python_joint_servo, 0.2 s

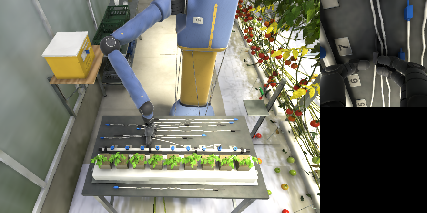R joints 84 38 -121 87 -55 -3 -36, 775 -312 787, 0 0 -100, -100 9 0, 17, tips 0 -20 158, 15 19 160, -15 19 160. Torso joints 858. Base. Camera 1507 -84 2056, -63 -13 -77, -15 99 -4
arm.servo_j([1.469, 0.667, -2.120, 1.517, -0.957, -0.057, -0.626])
arm.gripper.move(0.017)
arm.move_thumb(0.000, -0.020, 0.158)
arm.move_index(0.015, 0.019, 0.160)
arm.move_middle(-0.015, 0.019, 0.160)
torso.move(0.858)
base.move(0.000, 0.000, 0.000)

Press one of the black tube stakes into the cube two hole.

arm.servo_j([1.466, 0.661, -2.118, 1.500, -0.956, -0.052, -0.635])
arm.move_index(0.015, 0.019, 0.159)
